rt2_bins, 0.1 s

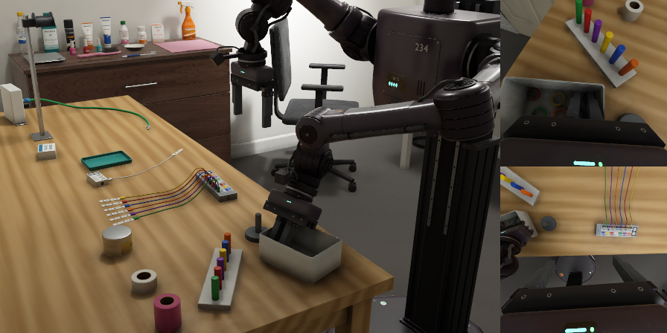R 488 -153 235, 0 0 -100, 0 -100 0, 110. L 593 86 20, 56 12 -82, 21 -98 0, 12. Camera 1201 907 626, -51 -77 -38, -83 56 0

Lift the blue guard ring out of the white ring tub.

0 128 128 128 128 128 128 0 128 128 128 128 128 128 227
